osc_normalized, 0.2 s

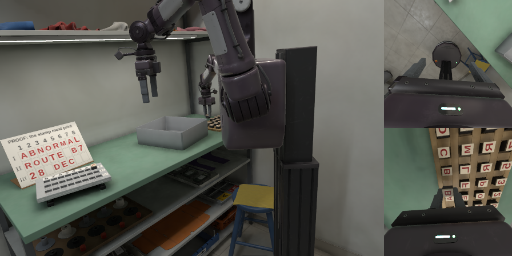R 226 -834 68, -1 0 -100, -79 61 0, 25. L 375 7 344, 0 0 -100, 0 -100 0, 110. Base. Camera 138 871 469, 11 -95 -27, -99 -9 -8

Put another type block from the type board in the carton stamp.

[0.030, 0.045, 0.216, -0.002, -0.003, -0.053, 0.64, 0.000, 0.000, 0.000, 0.000, 0.000, 0.000, -1.00, 0.000, 0.000, 0.000]
